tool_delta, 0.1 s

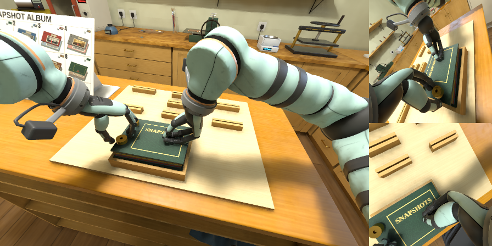R -25 257 237, -79 62 -1, 62 79 1, 0, tips 14 34 104, 20 41 105, 5 37 103. L -136 254 235, 0 100 0, -75 0 -66, 30, tips 12 -18 105, 20 -60 105, 6 -60 105. Base. Head -10 23. Camera 335, 4 66 75, 100 -6 0

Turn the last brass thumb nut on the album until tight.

R500501501501500500500t499504499i499498499m501504502 L502504500500500500499t501500500i500501500m500500500 E500500
